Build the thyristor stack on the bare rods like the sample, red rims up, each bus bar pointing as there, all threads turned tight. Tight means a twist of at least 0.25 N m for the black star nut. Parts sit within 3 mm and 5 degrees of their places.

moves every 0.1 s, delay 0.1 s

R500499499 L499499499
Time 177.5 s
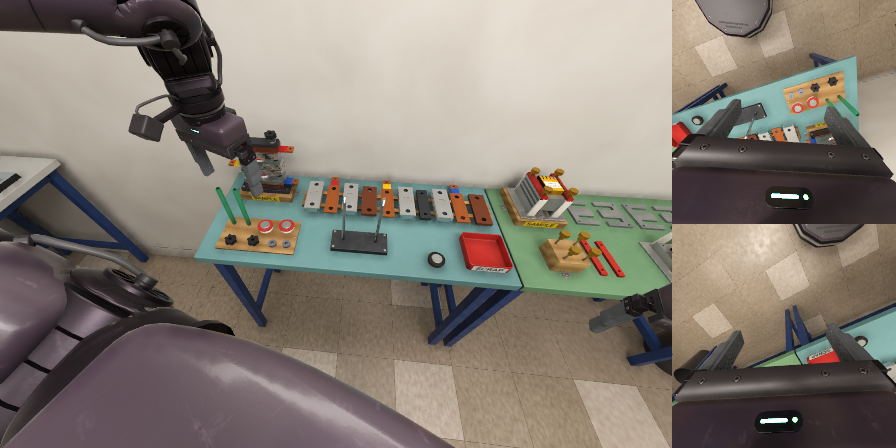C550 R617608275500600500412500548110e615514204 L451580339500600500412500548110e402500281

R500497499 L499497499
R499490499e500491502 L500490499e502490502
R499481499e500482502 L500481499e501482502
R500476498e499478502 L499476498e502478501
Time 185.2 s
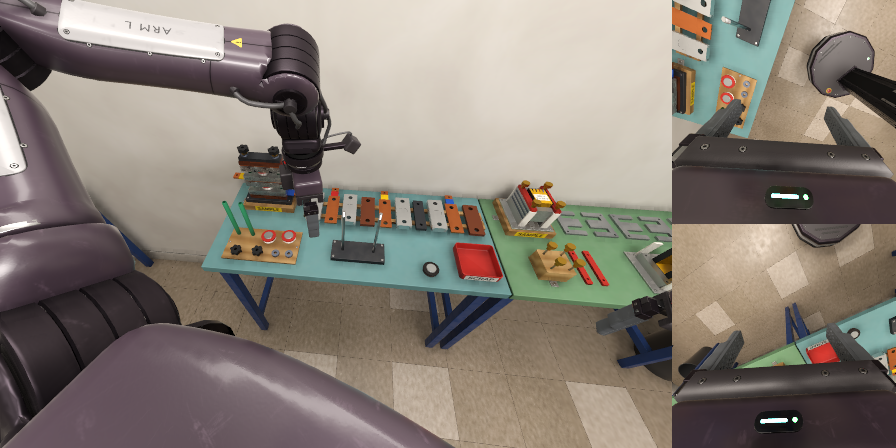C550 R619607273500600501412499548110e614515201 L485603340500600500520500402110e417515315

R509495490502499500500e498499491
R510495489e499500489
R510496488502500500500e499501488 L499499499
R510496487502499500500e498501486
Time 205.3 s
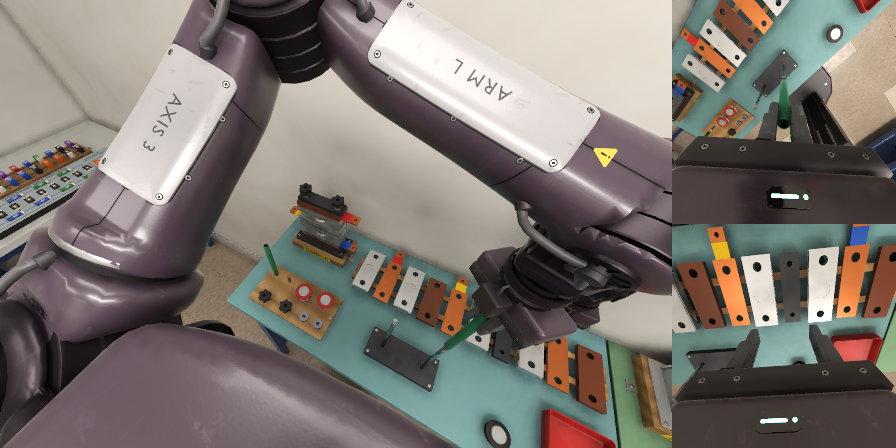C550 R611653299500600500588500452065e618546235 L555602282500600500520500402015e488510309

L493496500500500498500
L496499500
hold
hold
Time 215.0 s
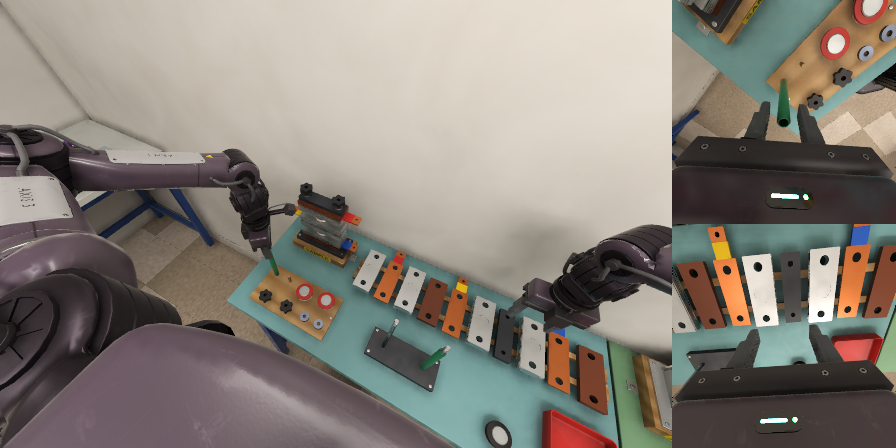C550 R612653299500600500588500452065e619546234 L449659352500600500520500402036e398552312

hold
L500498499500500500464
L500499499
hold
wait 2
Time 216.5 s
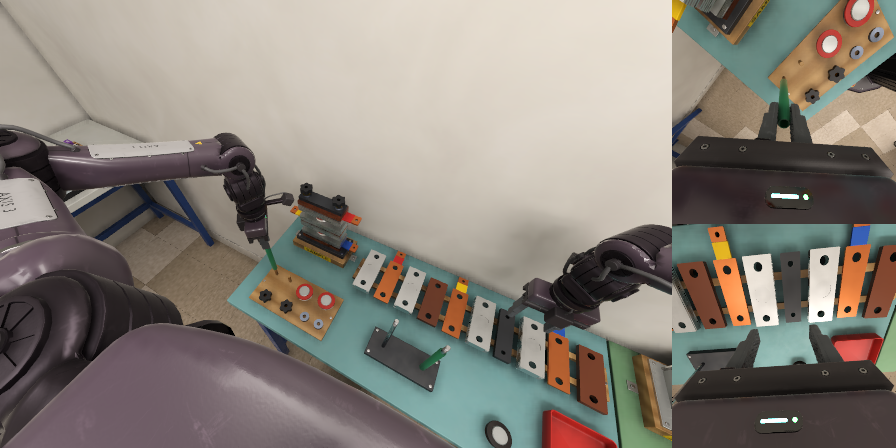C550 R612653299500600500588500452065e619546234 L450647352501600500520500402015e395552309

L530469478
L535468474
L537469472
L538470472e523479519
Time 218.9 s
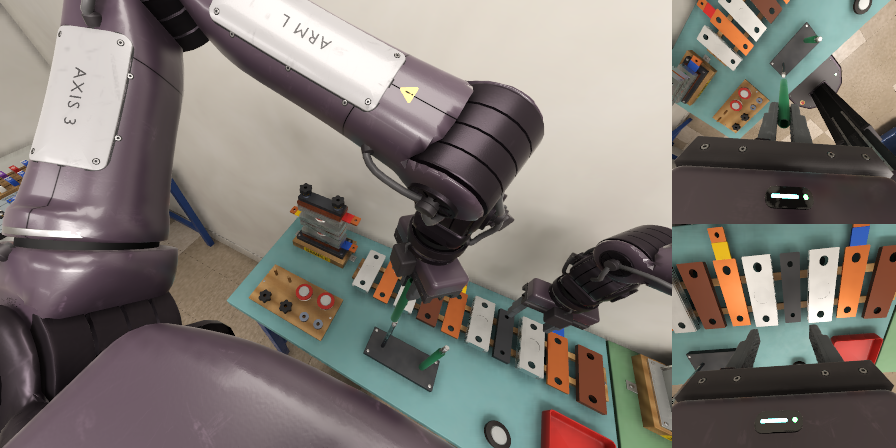C550 R611653299500600500588500452065e619546235 L529600295500600500520500402015e461507318

hold
hold
L497500501
hold
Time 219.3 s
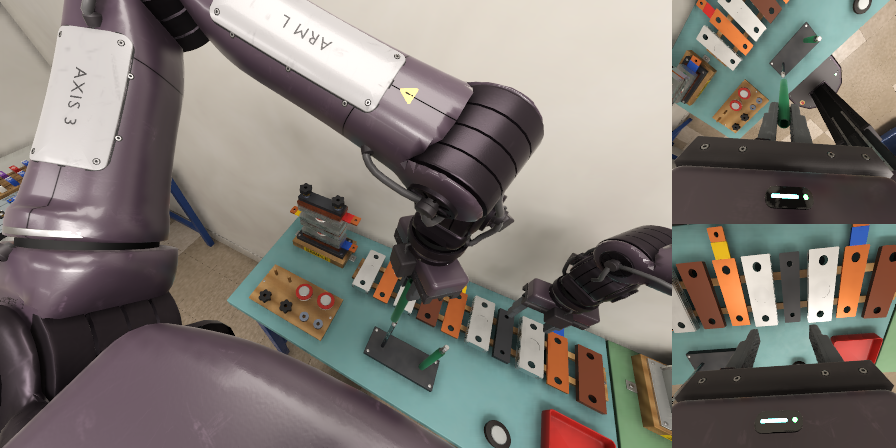C550 R611653299500600500588500452065e618546235 L529600295500600500520500402015e461507318

L497499500
hold
hold
hold
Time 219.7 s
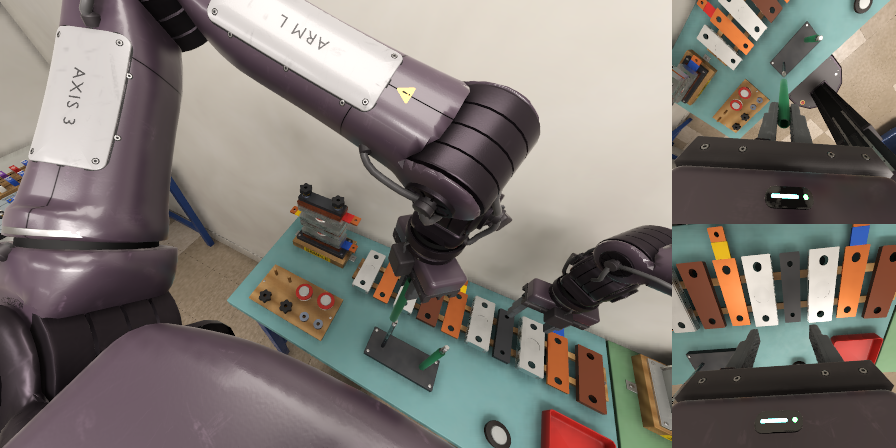C550 R611653299500600500588500452065e619546235 L529600295500600500520500402015e461507318

L501501500
L503503501
L504504501
L504504501
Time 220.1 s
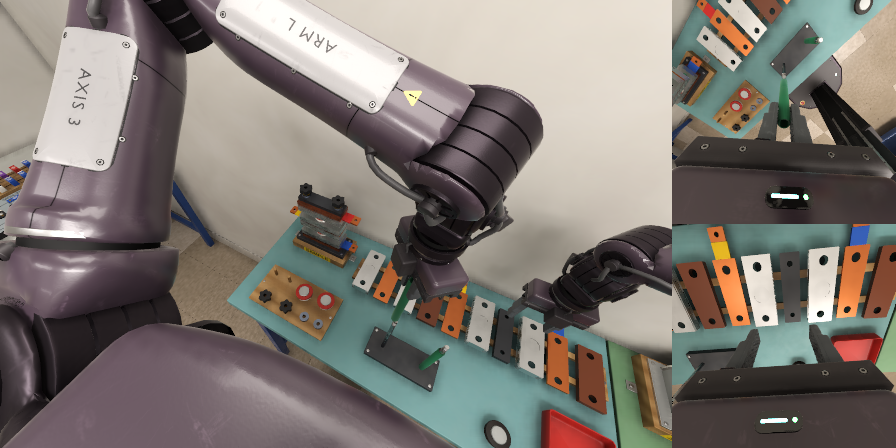C550 R611653299500600500588500452065e619546235 L530602295500600500520500402015e462507319

L502506500
L500507499
L498507499
L498506499
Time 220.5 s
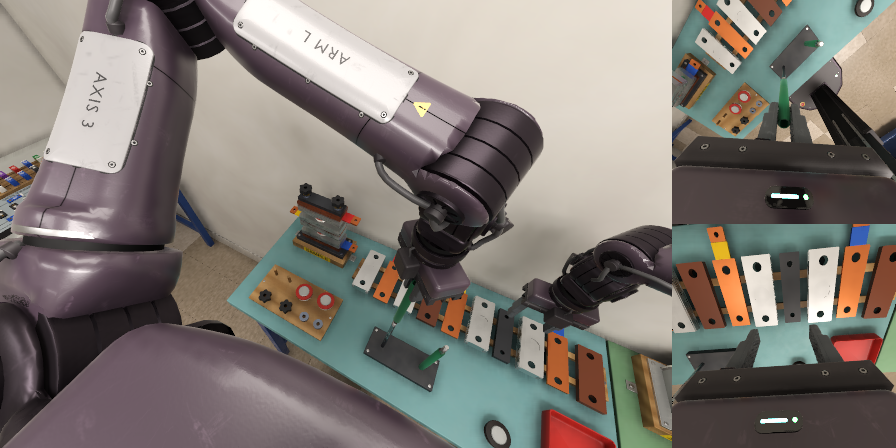C550 R611653299500600500588500452065e618546235 L531604295500600500520500402015e464508319

L498506500
L498505500
L498503499
hold
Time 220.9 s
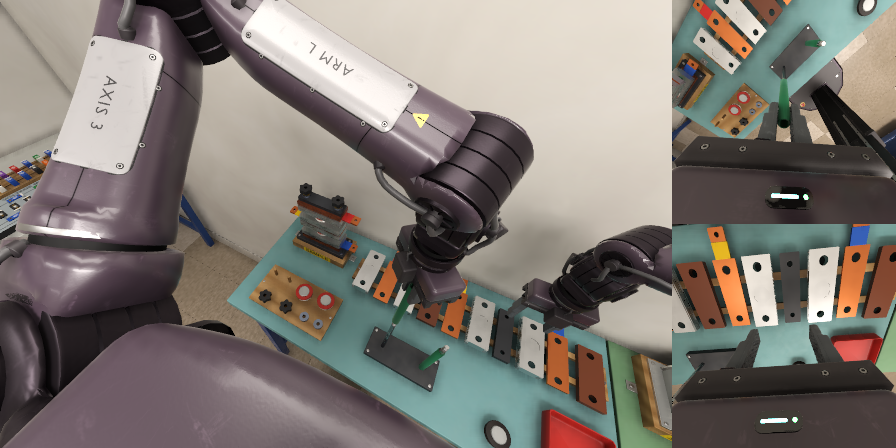C550 R611653299500600500588500452065e618546235 L531607296500600500520500402015e465510320

hold
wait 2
L499513500
L499526500
L498523499
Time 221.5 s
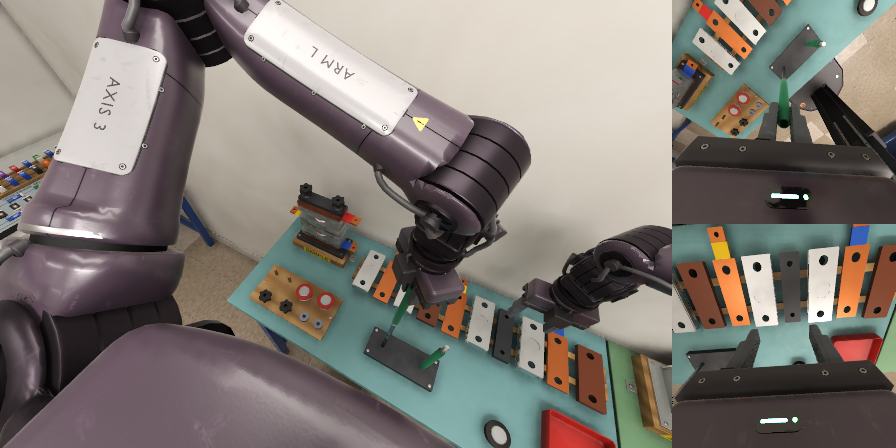C550 R611653299500600500588500452065e619546235 L531610296500600500520500402015e467511321

L498511499
L498504499
hold
hold
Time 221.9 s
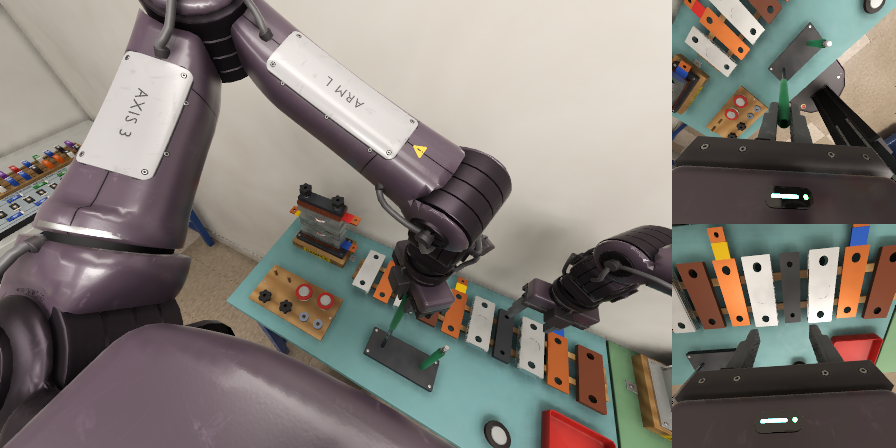C550 R611653299500600500588500452065e618546235 L531616295500600500520500402015e469515322

hold
L499513500
L498528500e512513503
L498540500
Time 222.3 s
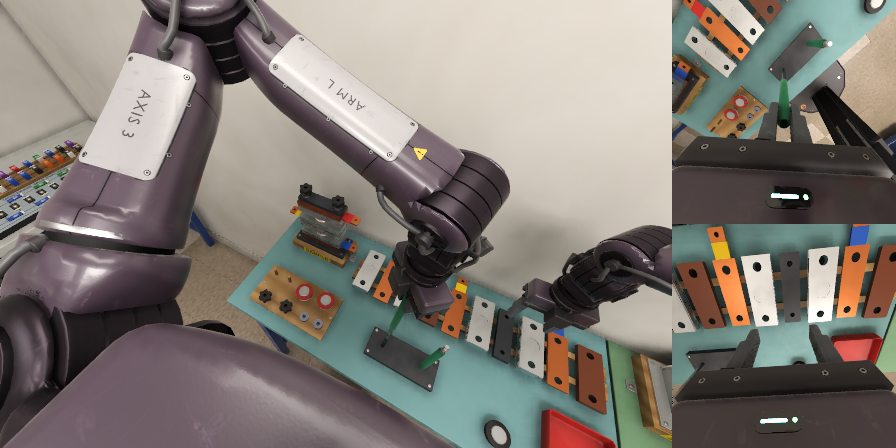C550 R611653299500600500588500452065e619546235 L531619296500600500520500402015e470516323

L499548500
L498551499
L498549499
L498542499
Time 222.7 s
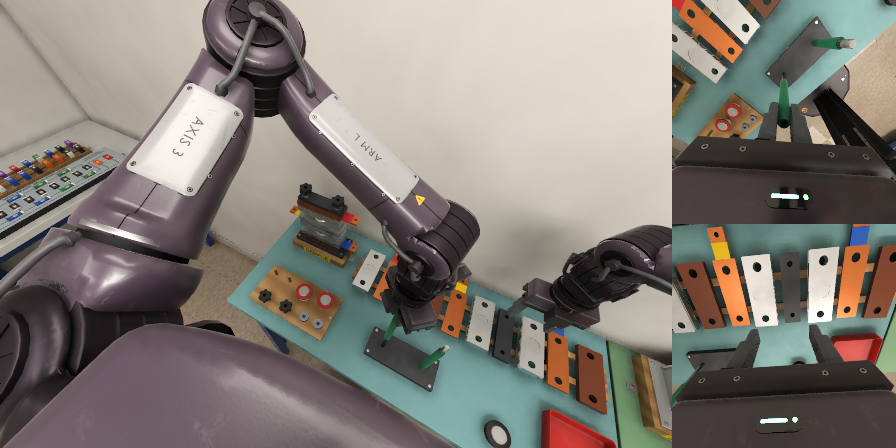C550 R611653299500600500588500452065e618546235 L531639296500600500520500402015e478527325

L498533499
L498523499e509513499
L498514500500500500521e506508499
L498506499
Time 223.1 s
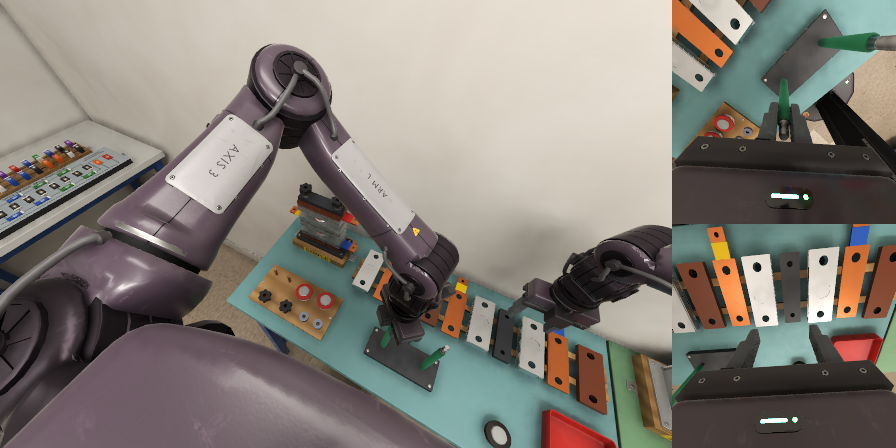C550 R611653299500600500588500452065e618546234 L531655295500600500520500402015e483537326

hold
hold
L499499500
hold
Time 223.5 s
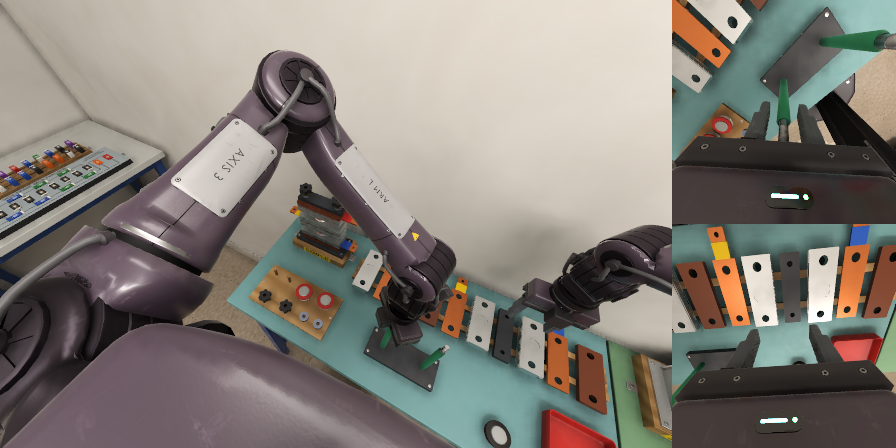C550 R611653299500600500588500452065e618546235 L531657295500600500519500402036e484538326

hold
hold
R490505506 L498485500
R479512514 L498470500
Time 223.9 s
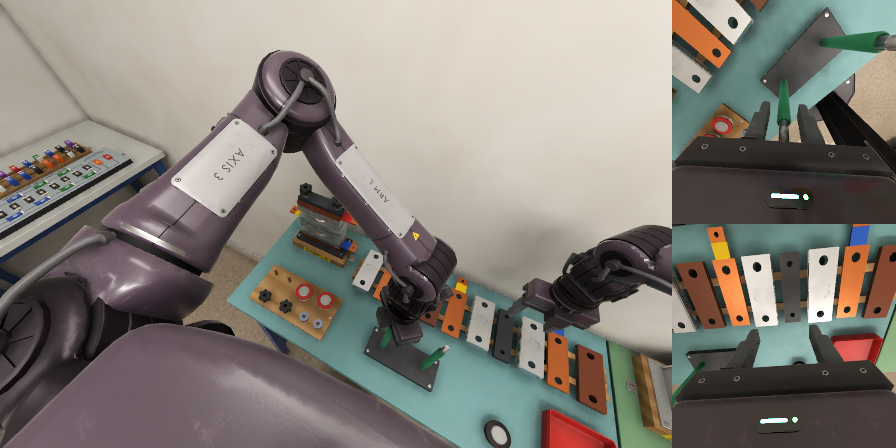C550 R611653300500600500588500452065e618546235 L531656295500600500519500402036e484538326

R470517521 L499461500
R465521525 L498459501500499500500
R463523526 L495462504500495500500
R463523525 L492470510500490500540
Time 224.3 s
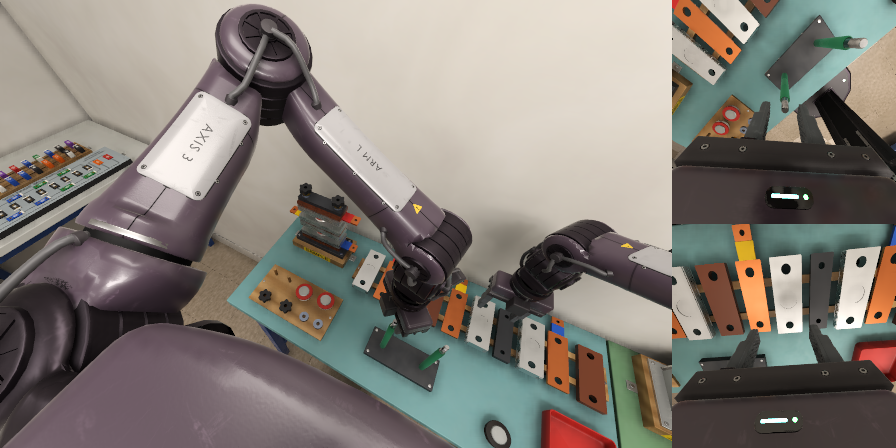C550 R598662309500600500588500452065e613552246 L531639296500600500521500402036e478528326

R463523526 L486479521500485500540e474488503
R464524526 L480488532500482500540
R465523525 L476498537500482500540
R468521522 L476507537500482500540
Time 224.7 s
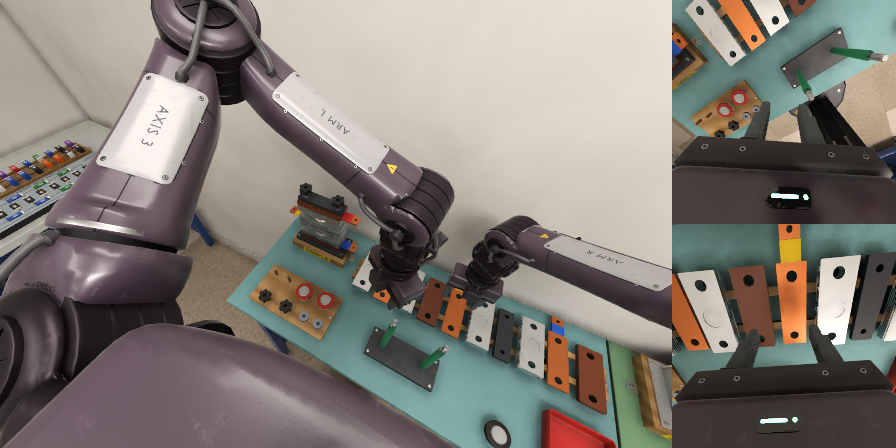C550 R582673321500600500588500452065e601561260 L524631307500600500543500410040e465523327

R476516516 L478514535500481500540
R484510510 L479518534500481500535
R493504504 L481522531500481500500
L483525529501481500500e483526508
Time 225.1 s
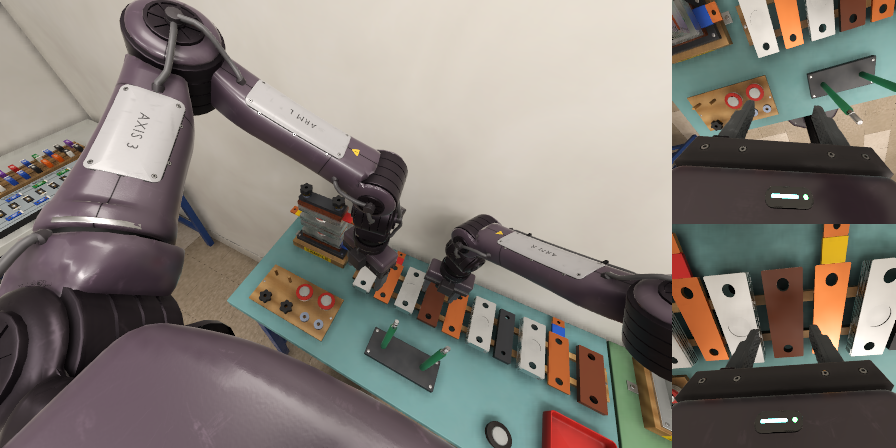C550 R573680328500600500588500452065e590568267 L515638323501600499568499426083e453527330

L484527527501482501500
L485527524500484501500e491525505
R500500498e496499503 L489522517500487500500e490525504
L493515510501491500500e494518503
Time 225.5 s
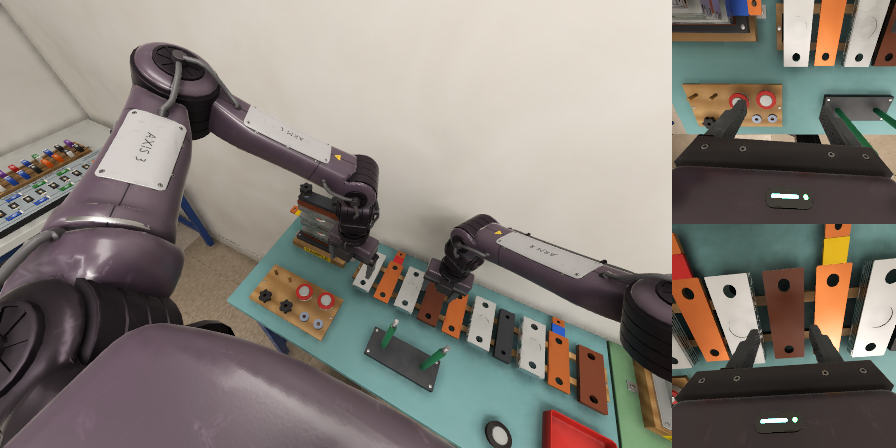C550 R573679328500600500588500452065e589568267 L508650335500600499585500447097e446538333

L496506504501496500500
L499501500
hold
hold
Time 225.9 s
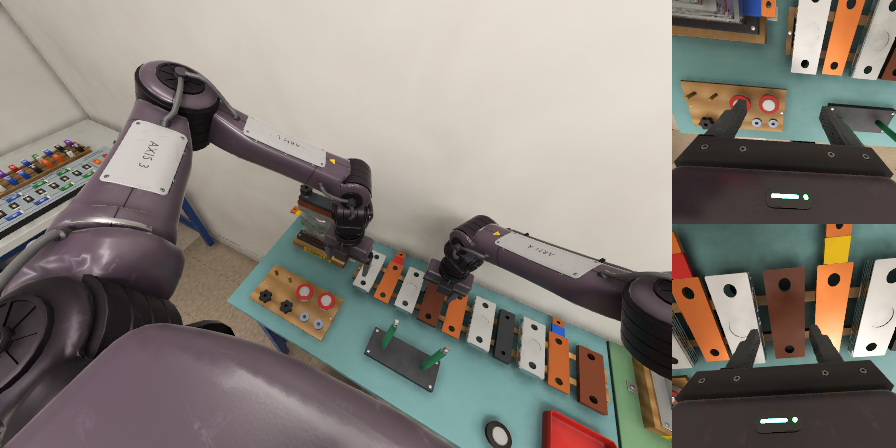C550 R573680328500600500588500452065e589568268 L507653337500600500587500452097e444543333

hold
hold
L501498498
L502498498
hold
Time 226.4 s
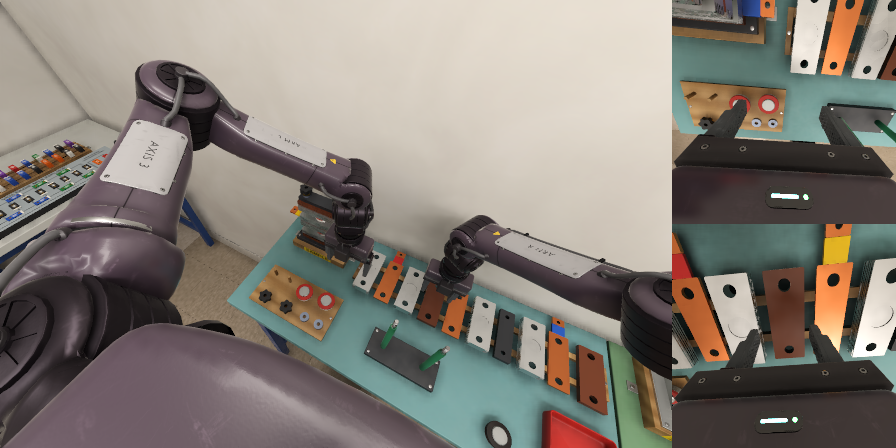C550 R573680328500600500588500452065e589568268 L507653337500600500587500451097e445543333

hold
hold
R503508498
R504518498
R503522498
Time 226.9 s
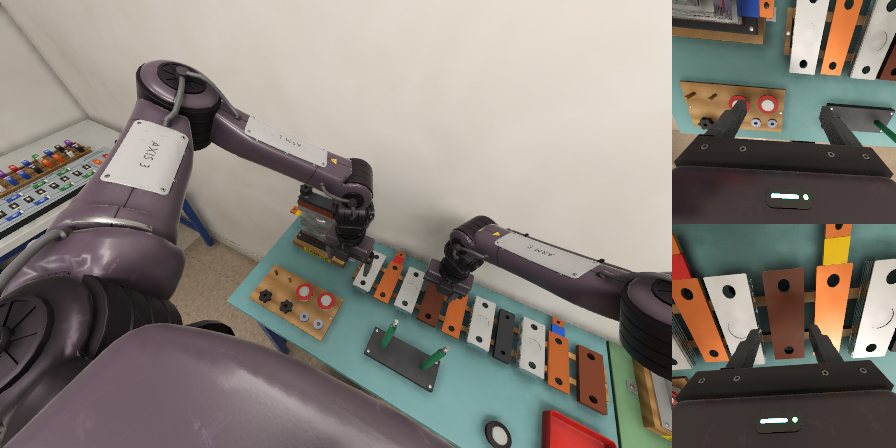C550 R574683328500600500588500452065e587570268 L507653337500600500587500451097e445543334

R501520499 L500499498
R500516499
R500512498
R501506498
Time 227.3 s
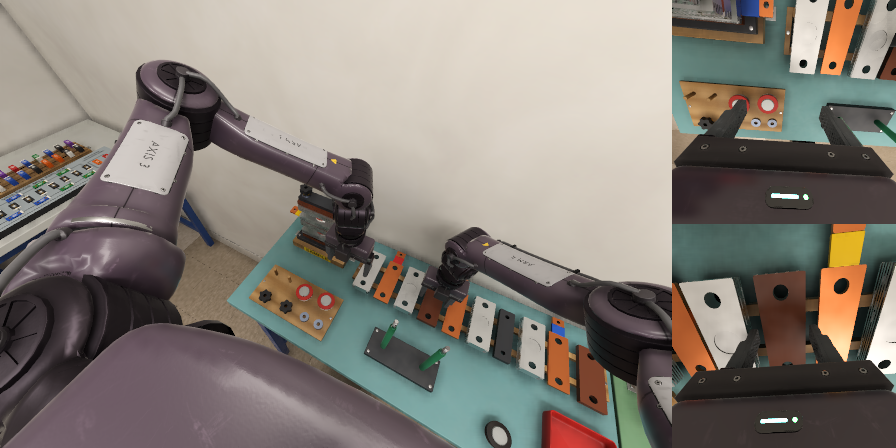C550 R574691328500600500588500452065e584575268 L507653337500600500587500451097e445543333

R500501498
hold
R500499498501500500460
R500499498501500500460
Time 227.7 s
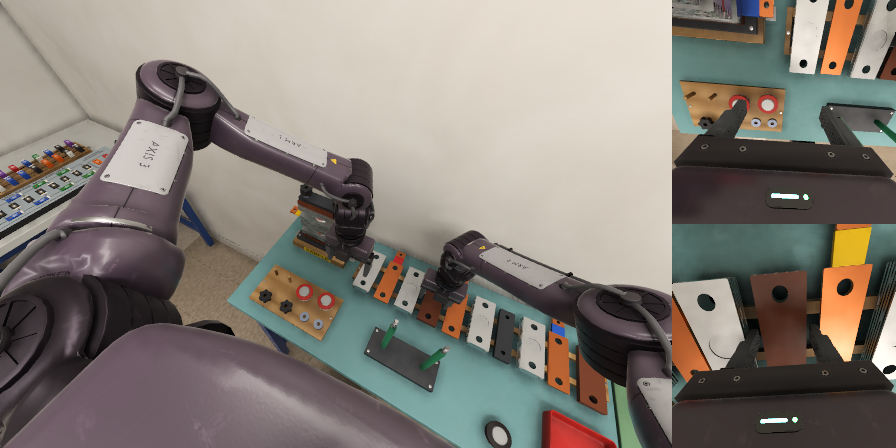C550 R574693328500600500588500452065e583577268 L507653337500600500587500451097e445543334

R500499498500500500460
hold
R500499498500500500460
R500499498500500500490
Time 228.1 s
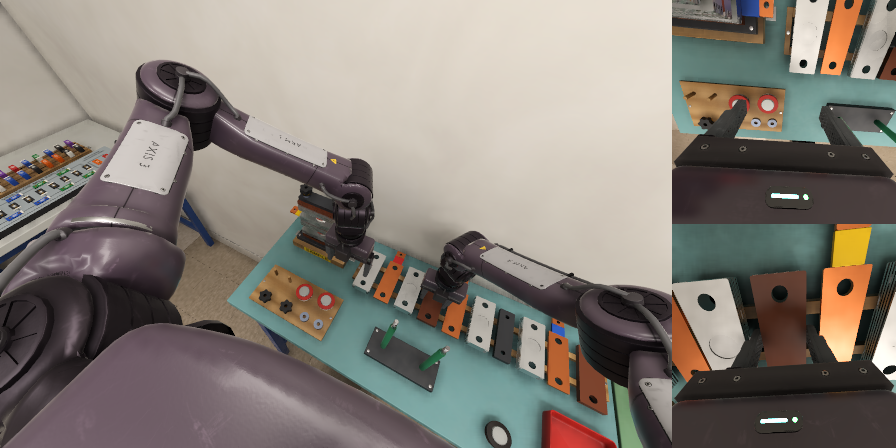C550 R574693328500600500588500452055e583577268 L507653337500600500587500451097e445543334

R500499498500500500490
R500499498500500500490
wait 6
R501499498
hold
hold
hold
R500489498
R500479498500501500500
R501475498500504500500
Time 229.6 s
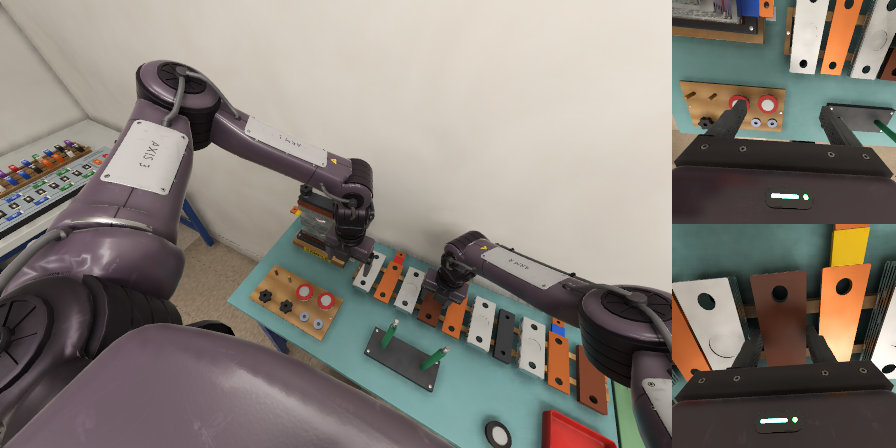C550 R574691328500600500588500452055e584575268 L507653337500600500587500451097e445543333

R499474496500508500500
R498470495500513500500
R496467493500517500500
R495467491500518500500
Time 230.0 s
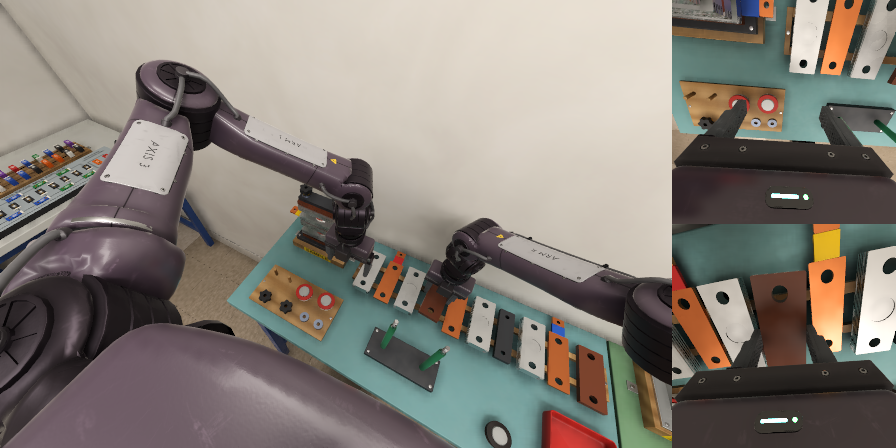C550 R574679327500600501581500441055e591568266 L507653337500600500587500451097e445543333

R493468490500518500500
R492469488499519501500
R492469487499519501500
R491470486500518500500
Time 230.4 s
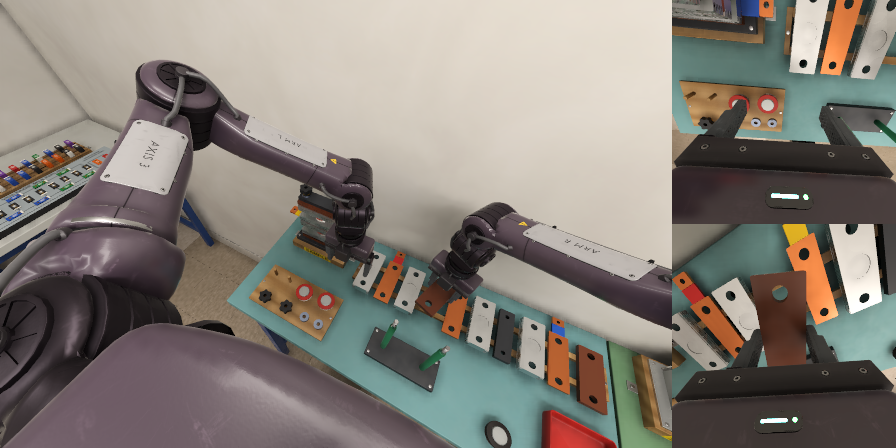C550 R571665323500600500561500421055e598562262 L507653337500600500587500451097e445543334

R490470485500518500500e509488493
R489471484500519500500e507485495
R488472483500519500500e505480497
R487473482500519500500e503476497 Le504500500
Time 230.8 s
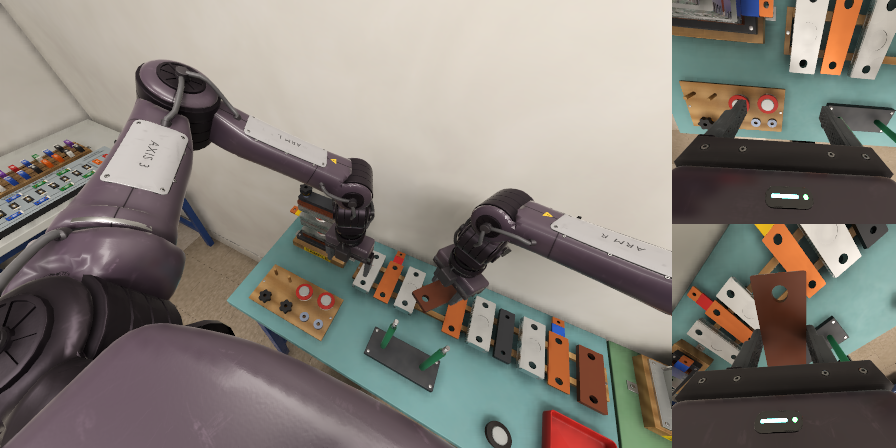C550 R567652317500600501536501407055e603556258 L507653337500600500587500451097e444543334

R487474481499519500500e501474498
R486476479499519501500e499474498
R485478478500519501500e500473496
R484480477500519500500e498475497
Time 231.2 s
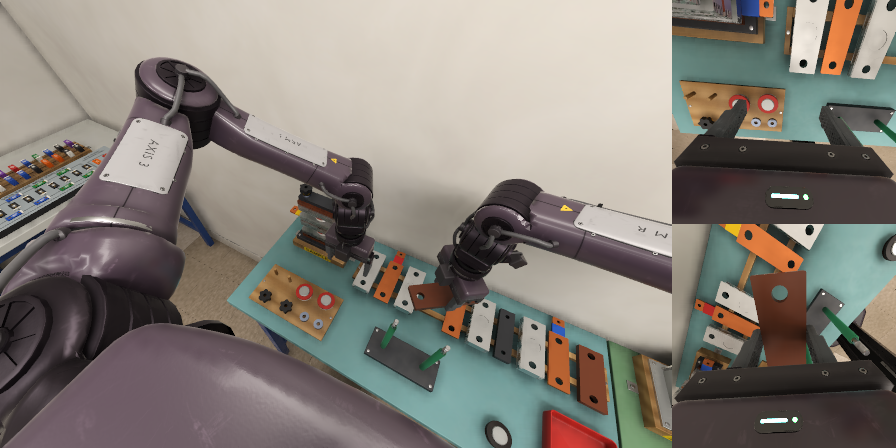C550 R561641309500600500507500400055e605545256 L507653337500600500587500451097e445542333

R483483475500519500500e498482497
R481488474500519500500e500490497
R481492474500518500500e498490499
R482499474499518501500e497495501
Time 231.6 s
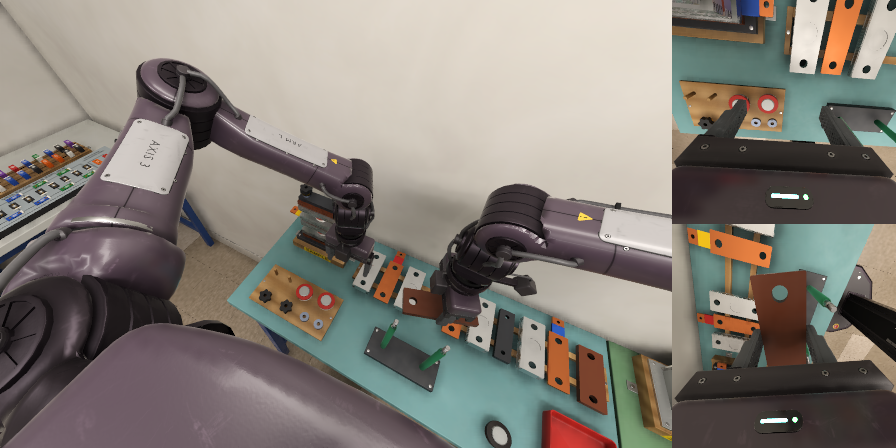C550 R553634299501600501478501402055e605536254 L507653337500600500587500451097e445542334

R483504475499517501500
R487506481500513500500
R492505488500509500500
R496503493
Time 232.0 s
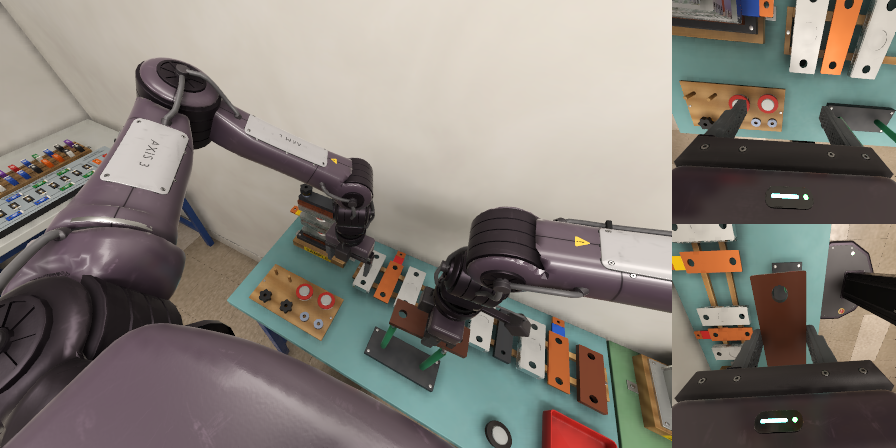C550 R546635289500600500455500411055e604536255 L507653337500600500587500451097e445542334

hold
hold
hold
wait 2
R500500500
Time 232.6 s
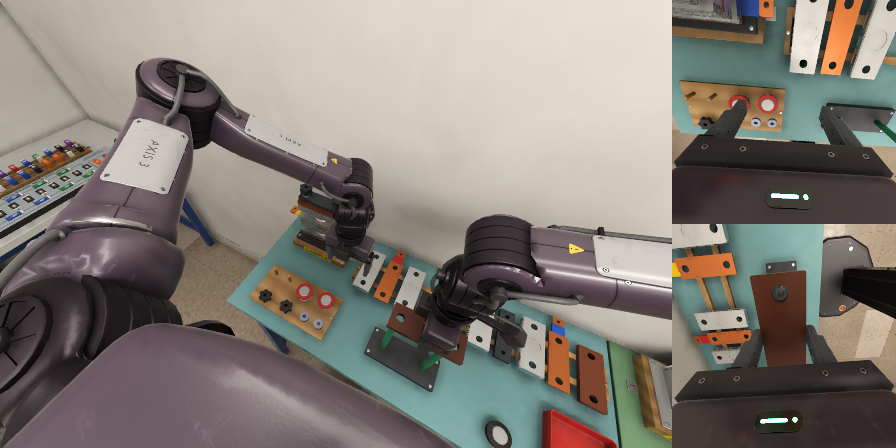C550 R545636288500600500452500412055e604537255 L507653337500600500587500451097e445542334

hold
hold
hold
R498501499500501500500 L510505498
R497504499 L521511498
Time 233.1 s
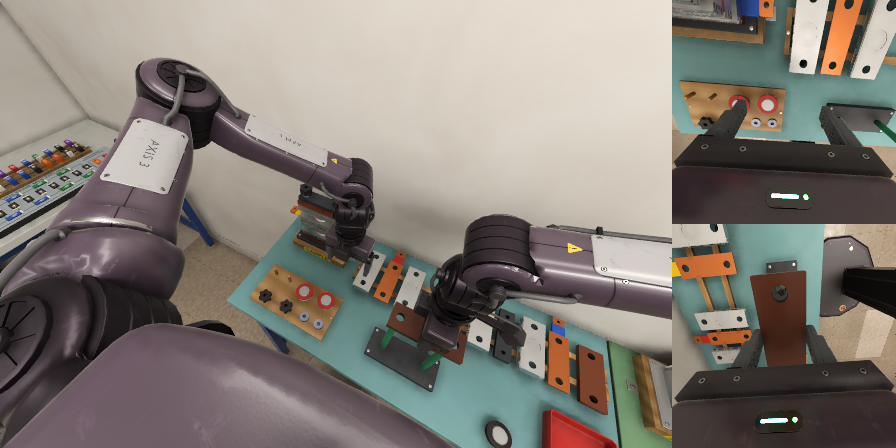C550 R545636288500600500452500412055e604537255 L507653337500600500587500451097e445542334

R499509499 L530519501
R501513499 L535525505
R501518499 L534528511
R500520499 L529529517
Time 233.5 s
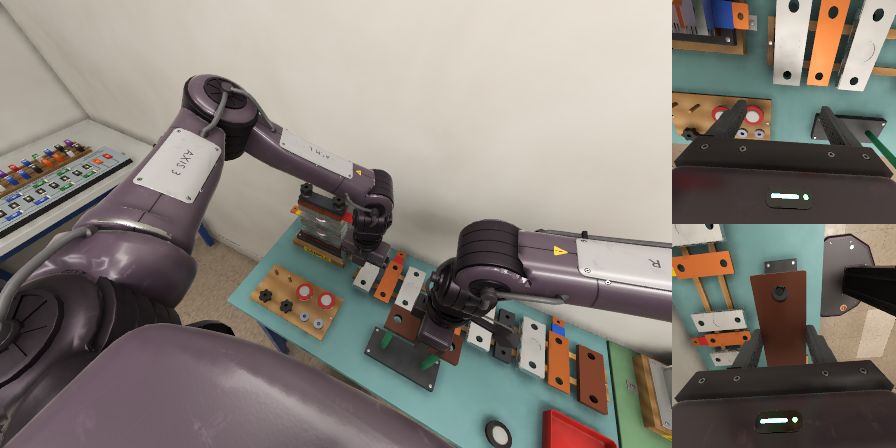C550 R544640288500600500451500413055e603540257 L519661338500600500587500451097e459548334

R499518498 L521528522
R499516498501500499500e496507505 L513525524
R499523499 L507519520
R500532499502500499500 L503512514
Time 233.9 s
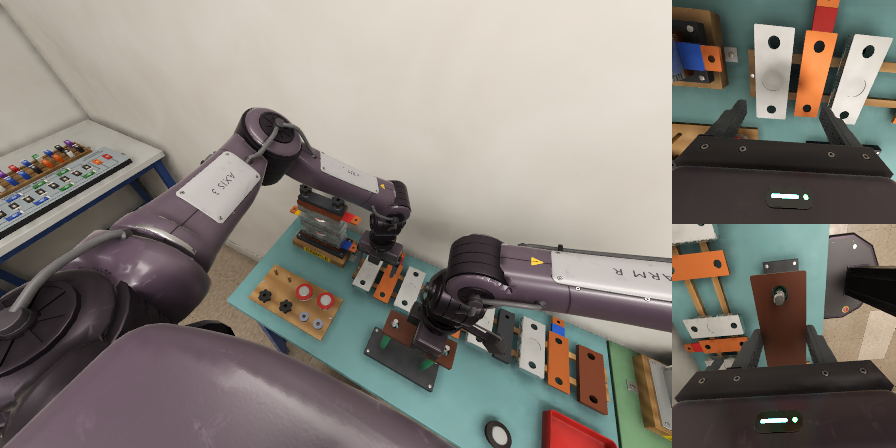C550 R544649288500600500451500413055e602545259 L529674348499600500587500451097e472559331

R500540499503500498500 L500505507
R500545499504500498500
R499548499504500498500e490530507
R499547499504500499500e488528506
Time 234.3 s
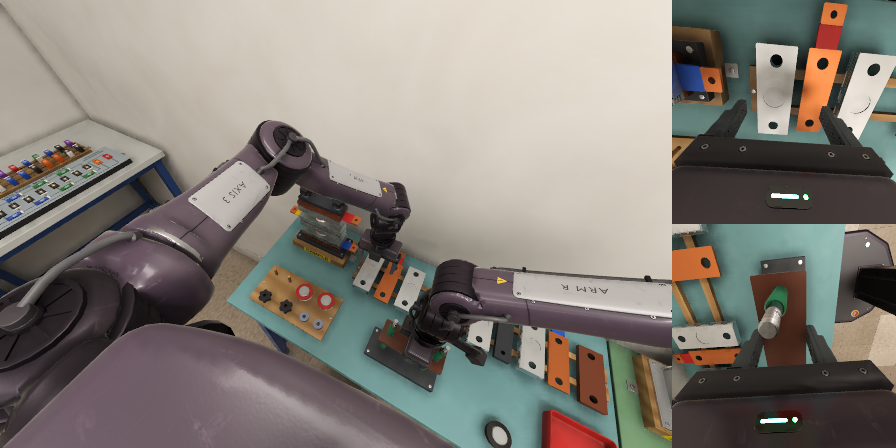C550 R544666288503600504451505413055e599556262 L530677352500600500587500451097e474562330

R500541499502500499500
R500534499e495527498 L500499499
R500523499e499523495
R501514499500500500512e501515495
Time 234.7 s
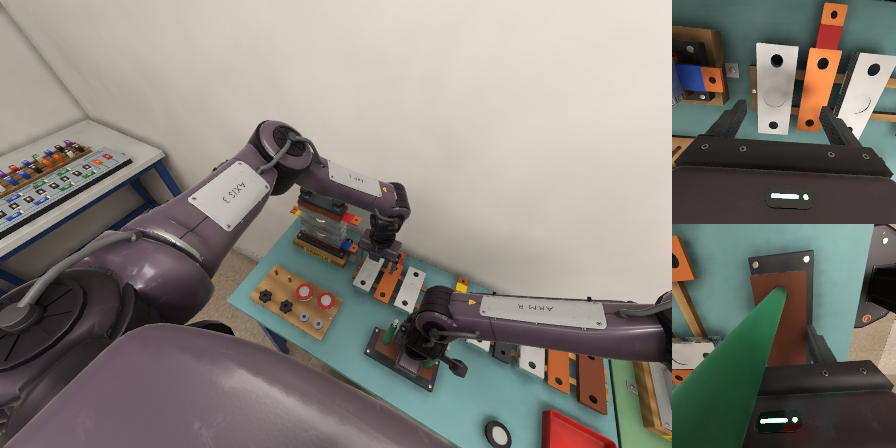C550 R544686288505600507451508413055e595569263 L530677352500600500587500451097e475562330

R500506499
R499501499
hold
hold
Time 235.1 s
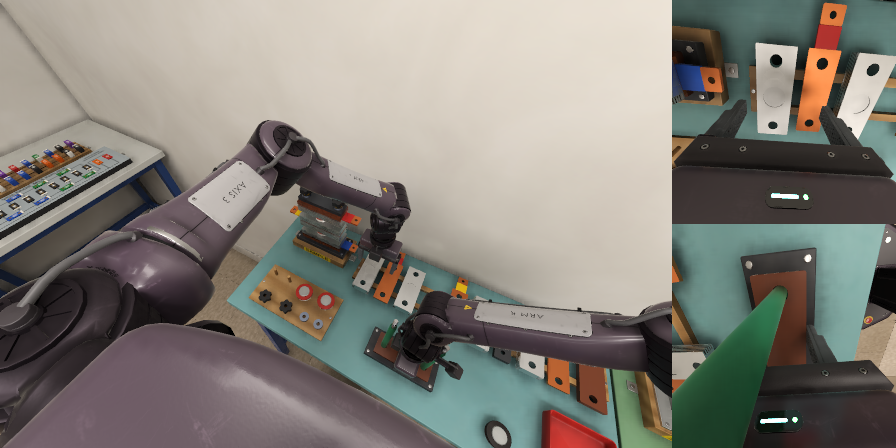C550 R544690288505600506451508413056e595573262 L530677352500600500587500451097e474562330

R500499499
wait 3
L499499499
hold
L498499499
